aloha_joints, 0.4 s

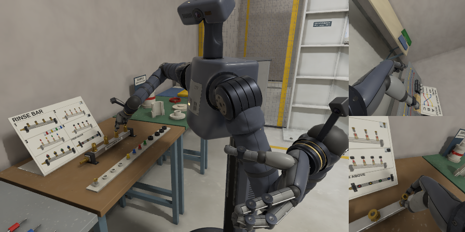R joints 71 86 -101 126 -155 78 -30, 433 -464 97, 43 5 -90, 12 -99 0, 2, tips 15 34 125, 16 57 126, 7 45 63, -11 43 56, -22 42 51. L joints -16 10 104 143 88 -85 85, 221 495 362, 95 -30 5, -29 -90 33, 96, tips 15 12 123, 21 -106 124, 4 -106 125, -13 -107 122, -28 -104 102. Torso joints 733. Base. Camera 385 766 575, -22 -92 -33, -97 25 -3
[-0.279, 0.171, 1.810, 2.495, 1.535, -1.481, 1.477, 1.00, 0.015, 0.012, 0.123, 0.021, -0.106, 0.124, 0.004, -0.106, 0.125, -0.013, -0.107, 0.122, -0.028, -0.104, 0.102, 1.239, 1.506, -1.771, 2.196, -2.702, 1.361, -0.529, 0.02, 0.015, 0.034, 0.125, 0.016, 0.057, 0.126, 0.007, 0.045, 0.063, -0.011, 0.043, 0.056, -0.022, 0.042, 0.051, 0.733, 0.000, 0.000, 0.000]

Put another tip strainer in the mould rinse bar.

[-0.279, 0.171, 1.809, 2.496, 1.534, -1.481, 1.478, 1.00, 0.015, 0.012, 0.123, 0.021, -0.106, 0.124, 0.004, -0.106, 0.125, -0.013, -0.107, 0.122, -0.028, -0.104, 0.102, 1.233, 1.502, -1.775, 2.188, -2.707, 1.355, -0.523, 0.00, 0.015, 0.037, 0.124, 0.016, 0.054, 0.125, 0.007, 0.045, 0.063, -0.011, 0.044, 0.056, -0.022, 0.042, 0.051, 0.733, 0.000, 0.000, 0.000]
